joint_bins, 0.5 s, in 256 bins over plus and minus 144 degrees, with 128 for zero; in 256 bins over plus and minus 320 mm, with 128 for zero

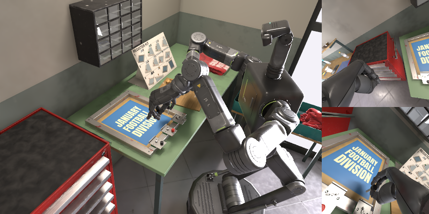R joints 105 35 -113 120 58 -89 121, 449 -153 120, 0 0 -100, 85 -52 0, 10, tips 15 35 124, 24 61 125, 6 59 125, -10 43 56, -22 42 51. L joints 105 49 -62 98 75 -100 44, 504 248 401, 0 0 -100, -100 0 0, 0, tips 13 -49 121, 21 -45 123, 5 -50 125, -12 -51 122, -28 -88 110. Torso joints 284. Base. Camera 515 948 975, -1 -79 -61, -100 -2 5

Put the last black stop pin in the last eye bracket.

128 127 128 132 127 124 133 0 128 128 128 128 128 128 128 128 128 128 128 128 128 128 128 128 128 128 128 128 128 128 2 128 128 128 128 128 128 128 128 128 128 128 128 128 128 128 128 128 128 128
